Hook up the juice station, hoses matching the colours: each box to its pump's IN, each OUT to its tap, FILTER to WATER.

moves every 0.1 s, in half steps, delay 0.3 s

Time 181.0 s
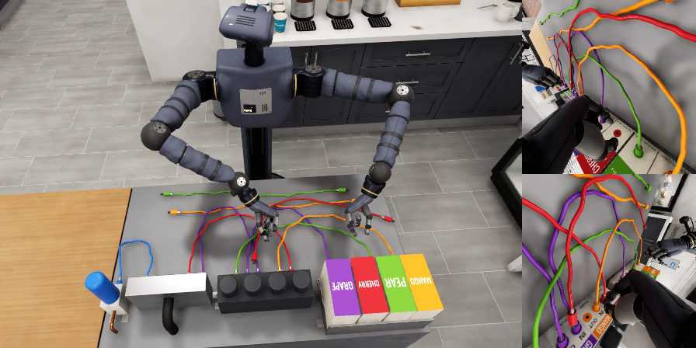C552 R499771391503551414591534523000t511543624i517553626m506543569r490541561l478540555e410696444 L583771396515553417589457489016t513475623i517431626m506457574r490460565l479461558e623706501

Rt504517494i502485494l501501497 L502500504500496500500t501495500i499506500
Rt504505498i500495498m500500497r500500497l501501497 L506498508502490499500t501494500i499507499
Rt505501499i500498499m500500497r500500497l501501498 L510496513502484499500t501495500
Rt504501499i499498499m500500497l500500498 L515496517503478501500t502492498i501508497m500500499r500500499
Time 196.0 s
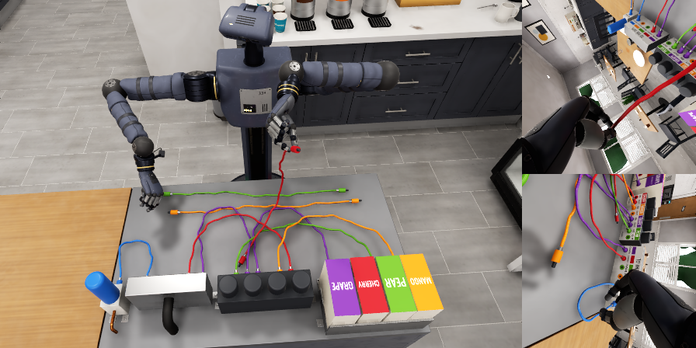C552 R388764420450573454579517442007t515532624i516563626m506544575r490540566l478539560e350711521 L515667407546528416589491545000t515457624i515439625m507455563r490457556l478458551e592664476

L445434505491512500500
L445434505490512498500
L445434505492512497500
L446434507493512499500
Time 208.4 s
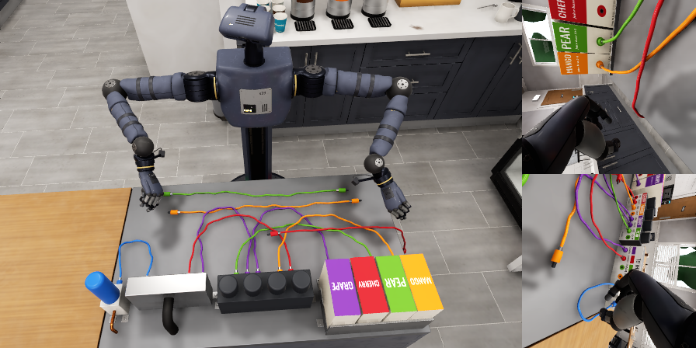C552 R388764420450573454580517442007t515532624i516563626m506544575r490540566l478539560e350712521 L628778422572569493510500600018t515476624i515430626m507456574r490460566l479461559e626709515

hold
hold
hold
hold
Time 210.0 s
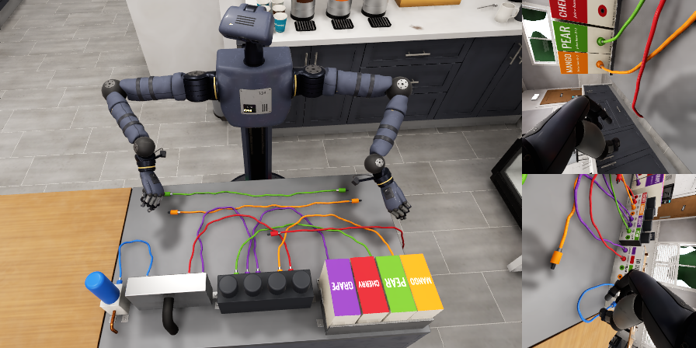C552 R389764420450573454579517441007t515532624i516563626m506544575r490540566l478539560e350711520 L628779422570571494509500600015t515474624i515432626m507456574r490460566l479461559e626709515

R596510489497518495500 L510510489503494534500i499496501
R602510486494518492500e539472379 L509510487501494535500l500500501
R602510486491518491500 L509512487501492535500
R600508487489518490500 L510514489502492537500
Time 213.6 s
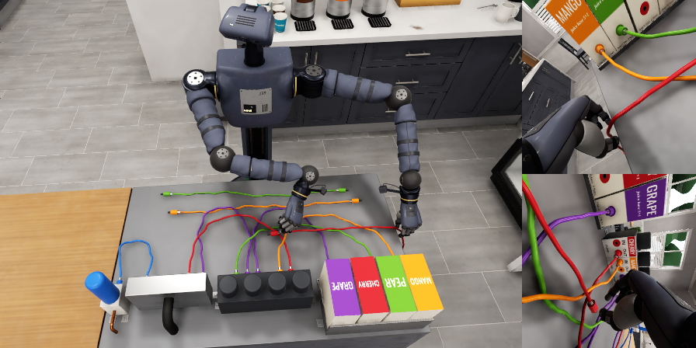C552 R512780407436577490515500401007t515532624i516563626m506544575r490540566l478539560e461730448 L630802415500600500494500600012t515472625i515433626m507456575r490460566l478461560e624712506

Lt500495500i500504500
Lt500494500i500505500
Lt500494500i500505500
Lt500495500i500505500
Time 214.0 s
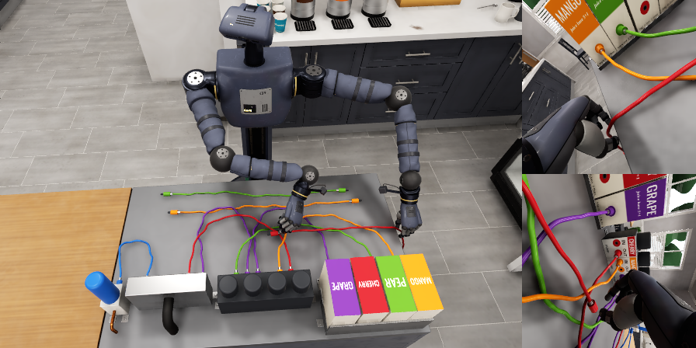C552 R512780407436577490515500401007t515532624i516563626m506544575r490540566l478539560e461730448 L630802414500600500494500600012t515472625i515433626m507456575r490460566l478461560e624712506

Lt500495500i501505500
Lt500495500i501505500
Lt500495500i501506500
Lt500495500i500506500
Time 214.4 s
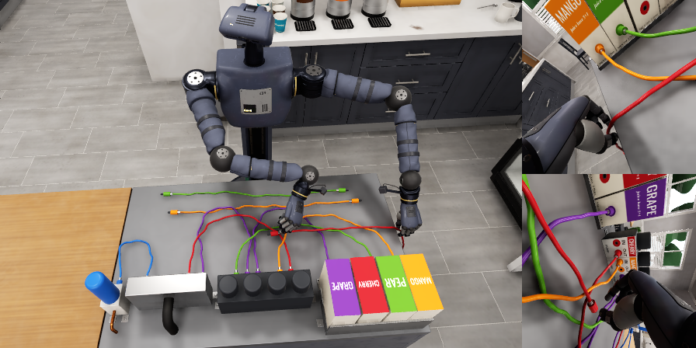C552 R512780407436577490515500401007t515532624i516563626m506544575r490540566l478539560e461730448 L630802414500600500494500600001t515464625i515440626m507456575r490460566l478461560e624712506

Lt501494498i501506498m499500499
Lt502479492i504520491m500500497r500500498l501499498
R500502500 Lt504463481i507535480r500500497l501500497
R501514502500498500500 Lt506455473i510542471m500500497l501500497
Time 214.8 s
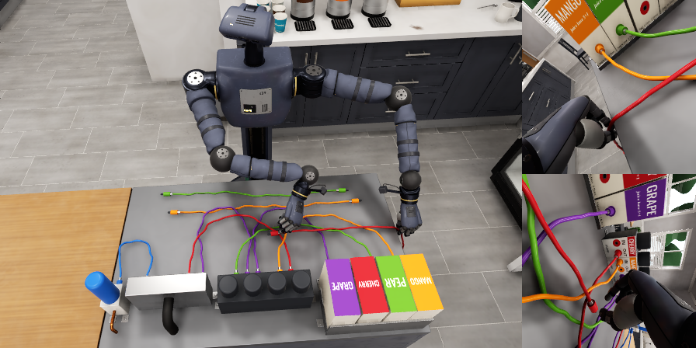C552 R512780407436577490515500401007t515532624i516563626m506544575r490540566l478539560e461730448 L630802414500600500494500600000t515460625i516445627m507456575r490460566l478461560e624712506

R501528502 Lm500500497r500500497l500500497
R501536502500498500500 Lm500500497r500500497
R498538501500498500500 Lm500500497r500500497l500500498
R498532501e498530510 Lm500500497r500500497l501499498
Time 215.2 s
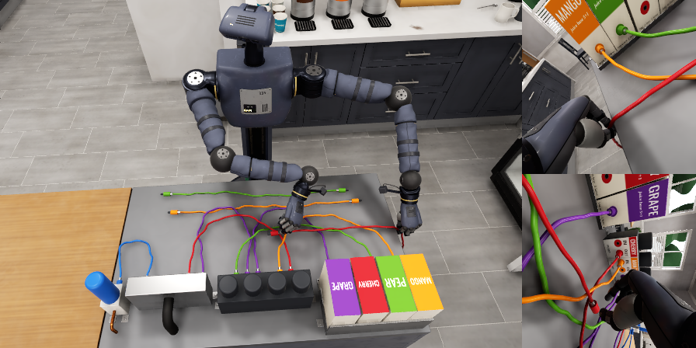C552 R513782407436576490516500401007t515532624i516563626m506544575r490540566l478539560e461730448 L630802414500600500494500600000t515456624i517448625m506456571r490460564l479461557e624712506

R498522501e498528510 Lm500500497l501499498
R498510501 Lm500500497r500499497l500499498
Lm500500497l500500498
Ri500499499 Ll500499498
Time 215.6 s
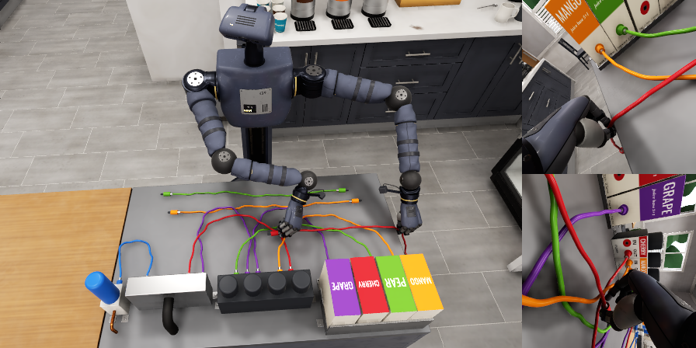C552 R513789407436577490516500401007t515532624i516563626m506544575r490540566l478539560e461735450 L630802414500600500494500600000t515455624i516447626m506456567r491460560l479460554e624712506

Lm500499498r499499498l500499499
hold
Lr499499499
Lr500498499
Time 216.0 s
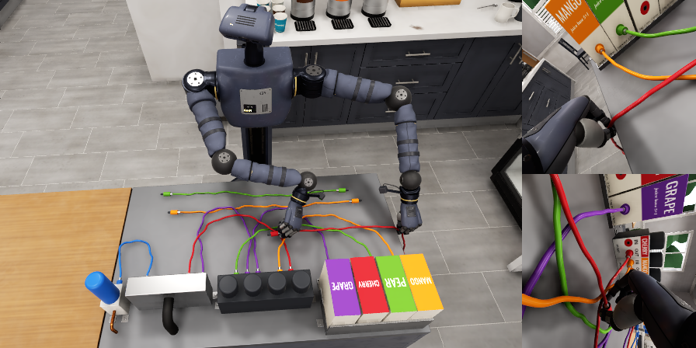C552 R512790407436576489516500401006t515532624i516562625m506544575r490540566l478539560e461737450 L630802414500600500494500600000t515455624i516447626m506456564r491459557l479459551e624712506

hold
hold
hold
hold
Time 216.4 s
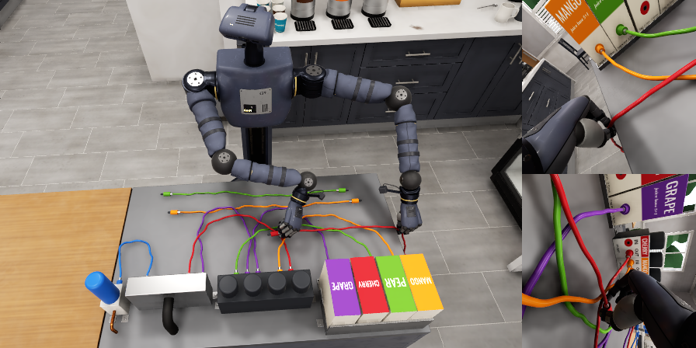C552 R512790407436576489516500401006t515531624i516562625m506544575r490540566l478539560e461737450 L630802414500600500494500600000t515455624i516447626m506455563r490457556l478459551e624712506

hold
hold
hold
hold
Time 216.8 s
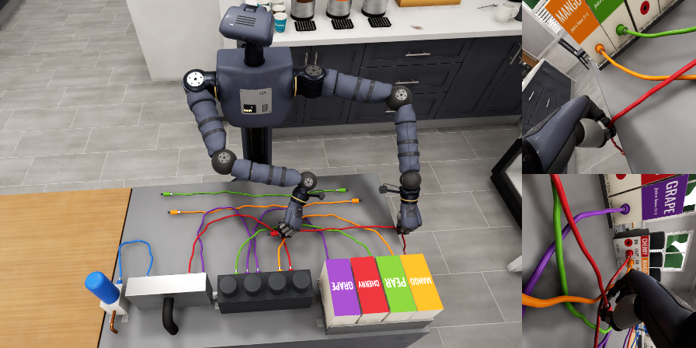C552 R512790407436576489516500401006t515531624i516562625m506544575r490540566l478539560e461737450 L630802414500600500494500600000t515455624i516447626m506455563r490457556l478459551e624712506

hold
hold
hold
hold
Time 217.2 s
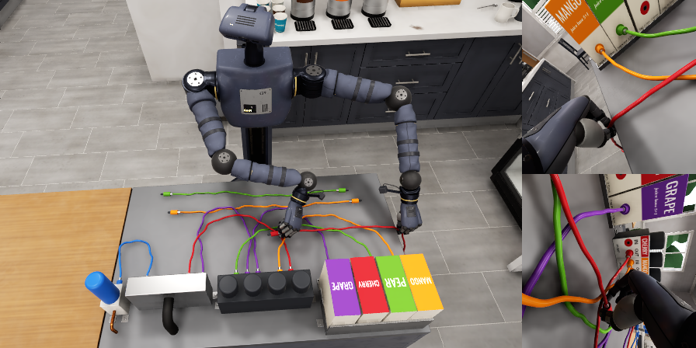C552 R512790407436576489516500401006t515531624i516562625m506544575r490540566l478539560e461737450 L630802414500600500494500600000t515455624i516447626m506455563r490457556l478459551e624712506

hold
hold
hold
hold
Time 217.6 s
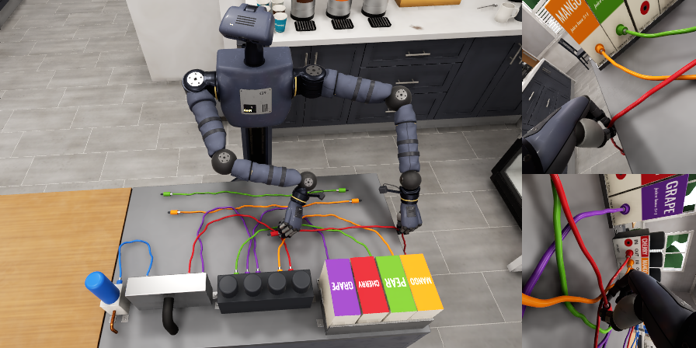C552 R512790407436576489516500401006t515531624i516562625m506544575r490540566l478539560e461737450 L630802414500600500494500600000t515455624i516447626m506455563r490457556l478459551e624712506

hold
hold
hold
hold
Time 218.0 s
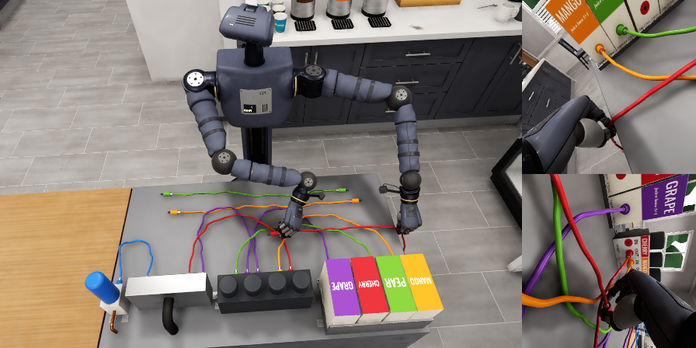C552 R512790407436576489516500401006t515531624i516562625m507544575r490540566l478539560e461737450 L630802414500600500494500600000t515455624i516447626m506455563r490457556l478459551e624712506

hold
hold
hold
hold
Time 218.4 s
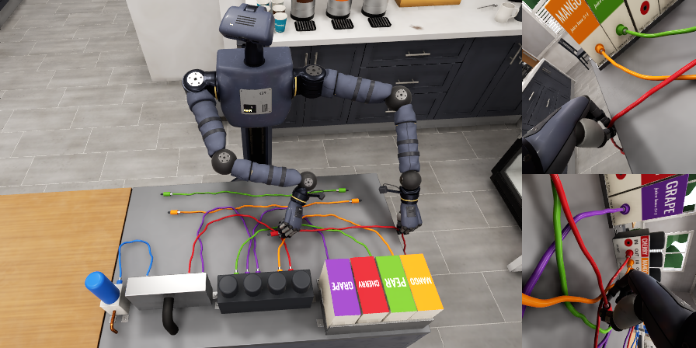C552 R512790407436576489516500401006t515531624i516562625m507544575r490540566l478539560e461737450 L630802414500600500494500600000t515455624i516447626m506455563r490457556l478459551e624712506

hold
hold
hold
hold
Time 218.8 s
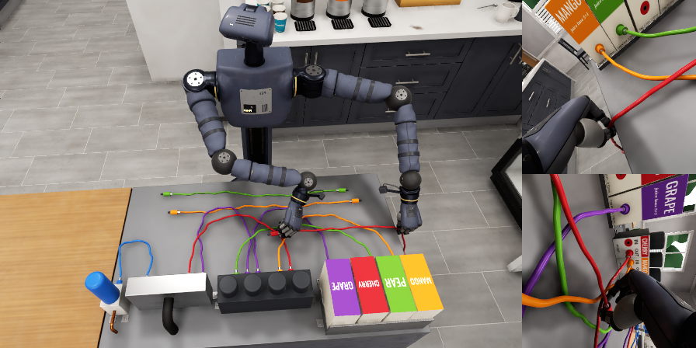C552 R512790407436576489516500401006t515531624i516562625m507544575r490540566l478539560e461737450 L630802414500600500494500600000t515455624i516447626m506455563r490457556l478459551e624712506

Ri500501500
R499500498t500505500i500497500 Lt508453466i512547463
R499498498 Lt508452464i512548461
Ri500497500 Li513549460
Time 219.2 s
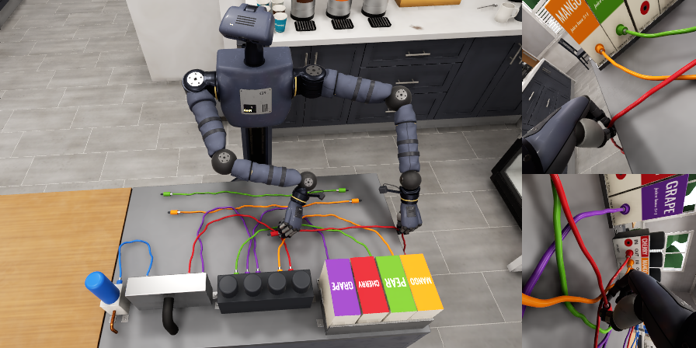C552 R512790407436576489516500401006t515531624i516562625m507544575r490540566l478539560e461737450 L630802414500600500494500600000t515455624i516447626m506455563r490457556l478459551e624712506

Rt500504500i501496500 Lt509454464
Rt500504500
Rt500501500i500499500 L500496500
R500492500495500498500t502522491i503479491m500500498r500500498l501500499 L501486502t510457466
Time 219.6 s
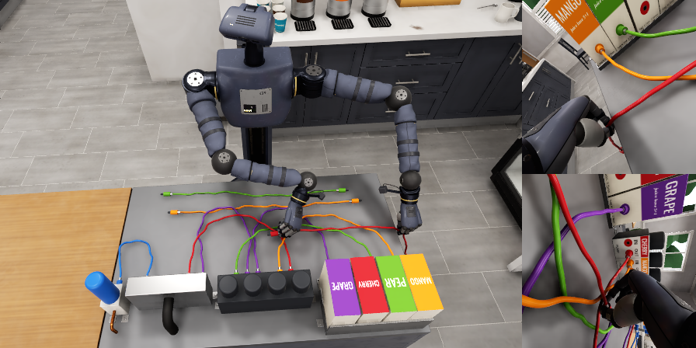C552 R512790407436576489516500401001t515536624i516559625m507544575r490540566l478539560e461737450 L630802414500600500494500600000t513452622i516444626m506455563r490457556l478459551e624712506

R501482502490500498500t505540478i508461477m500500497r500500497l501500497 L501474502
R501470502488500499500t508550464i512453463m500500497r500500497 L500458500
R501464502488500499500i512454464m500500497r500500497l501500497 L500448500
R501474502m500500497r500500497 L500462500
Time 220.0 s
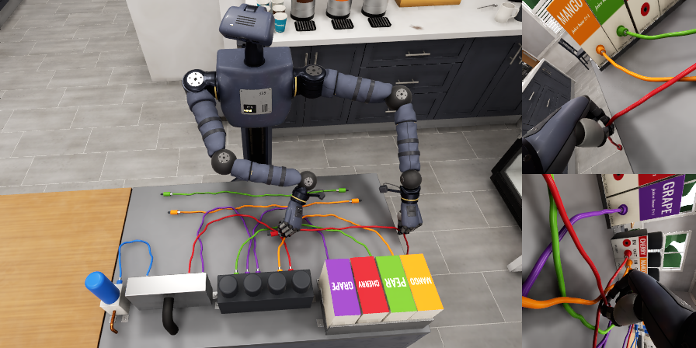C552 R513789407437577488516498401000t515538624i516557625m507544573r490540565l479539559e461737450 L630800414500600500494500600000t513451622i516444626m506455563r490457556l478459551e624711506

Rt508546466m500500497r500500497l500500498
Rm500500497r500500497l500500498
Rm500500497l500500498 L500500500
Rm500500497r500501497l500501498
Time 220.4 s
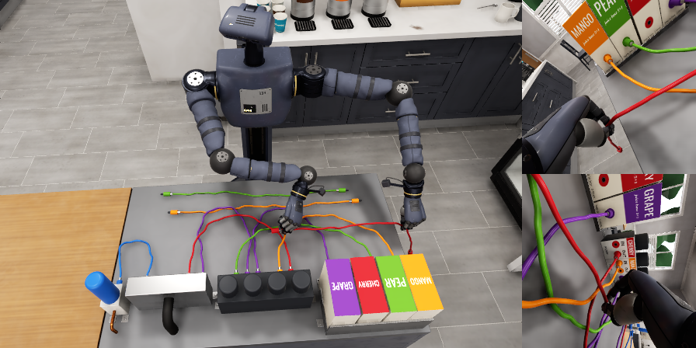C552 R513783407438576483516491402000t515543623i516560625m507544570r490540561l479539556e460735449 L630792415500600500494500600000t513451622i516444626m506455563r490457556l478459551e625709510

hold
Rm500500497l500501498
hold
Rt508544468m500501498r500501499l500501499
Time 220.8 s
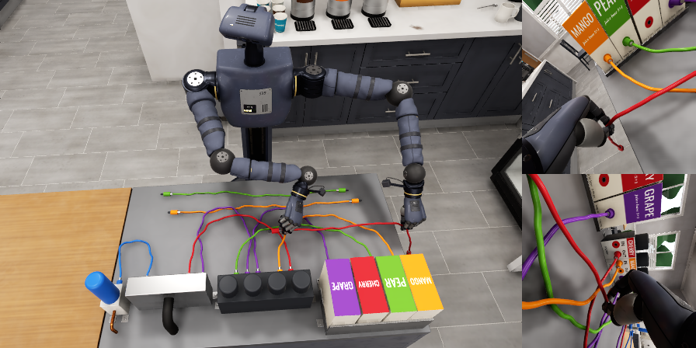C552 R513783407438576483516491402000t515543622i516561625m507544566r490540558l479540553e460735449 L630792415500600500494500600000t513451622i516444626m506455563r490457556l478459551e625709510

hold
hold
Rr499501499
hold
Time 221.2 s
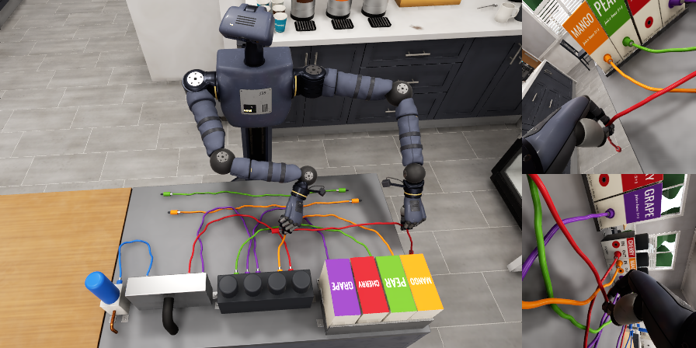C552 R513783407438576483516492402000t515544622i515561625m507545563r490541557l478541551e460735449 L630792415500600500494500600000t513451622i516444626m506455563r490457556l478459551e625709510

hold
hold
hold
hold
